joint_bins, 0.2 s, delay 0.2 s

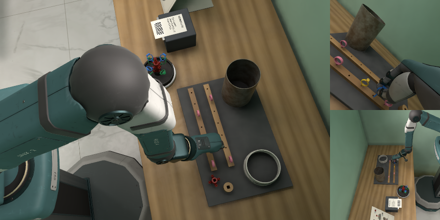R joints 1 56 126 -45 0, 525 5 65, 11 0 -99, 99 -2 11, 0, tips 15 41 123, 25 50 126, 7 52 124. Torso joints 791. Base. Camera 418 -187 945, 1 36 -93, 97 -22 -8

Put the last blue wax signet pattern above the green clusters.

124 119 129 148 152 0 128 128 128 128 128 128 128 128 128 128 128 128 128
